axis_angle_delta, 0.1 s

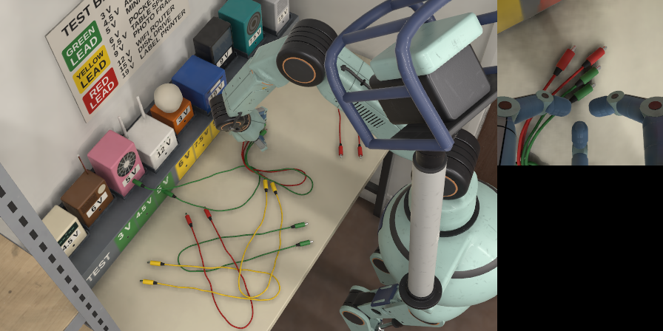R 485 -25 39, 1 -44 -90, -87 -45 21, 22, tips 0 -19 133, 16 10 132, -17 9 133. Base. Camera -164 806 1541, 34 -41 -84, -83 -55 -7

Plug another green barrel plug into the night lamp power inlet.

position: -0.5 -1.0 -0.8; rotation: -0.04 0.03 1.00 1.1; gripper: 2.2; thumb: 0.0 -0.1 0.1; index: 0.0 -0.1 0.0; middle: 0.1 -0.1 -0.1
base: 0.0 0.0 0.0
